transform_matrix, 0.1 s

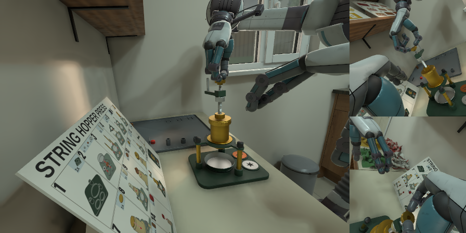R 598 -29 295, -1 -1 -100, 59 81 -1, 10, tips 24 37 134, 26 78 136, 9 56 78. L 536 192 235, 26 -36 -90, -51 73 -45, 119, tips 21 14 152, 30 -130 154, 6 -130 154. Base. Camera 742 435 344, -1 -95 -30, -100 4 -7
right matrix: -0.805 0.593 -0.010 0.598 0.593 0.805 -0.009 -0.029 0.003 -0.013 -1.000 0.295; gripper: 0.010; thumb: 0.024 0.037 0.134; index: 0.026 0.078 0.136; middle: 0.009 0.056 0.078
left matrix: -0.818 -0.513 0.258 0.536 -0.575 0.733 -0.363 0.192 -0.003 -0.445 -0.895 0.235; gripper: 0.119; thumb: 0.021 0.014 0.152; index: 0.030 -0.130 0.154; middle: 0.006 -0.130 0.154
base: 0.000 0.000 0.000

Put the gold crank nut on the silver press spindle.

right matrix: -0.807 0.590 -0.015 0.598 0.590 0.807 -0.008 -0.029 0.007 -0.016 -1.000 0.294; gripper: 0.000; thumb: 0.026 0.049 0.129; index: 0.028 0.067 0.131
left matrix: -0.818 -0.513 0.258 0.536 -0.575 0.733 -0.363 0.192 -0.003 -0.446 -0.895 0.235; thumb: 0.021 0.013 0.152
